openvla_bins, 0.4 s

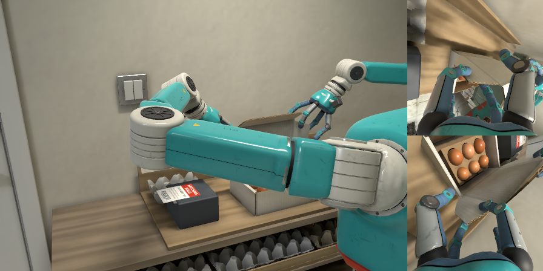R 311 -28 1129, -61 77 18, -57 -58 59, 105, tips 0 -53 123, 18 0 123, 0 65 123, -18 0 123. L 53 14 1032, 53 59 61, -9 -68 73, 120, tips 0 61 124, 18 0 123, 0 -73 123, -18 0 123. Camera 1387, -3 -95 -31

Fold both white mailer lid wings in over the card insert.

128 131 125 119 182 147 211 128 128 128 129 128 129 128 128 128 128 128 128 131 131 125 114 75 101 243 128 128 128 128 128 128 128 128 128 128 128 128
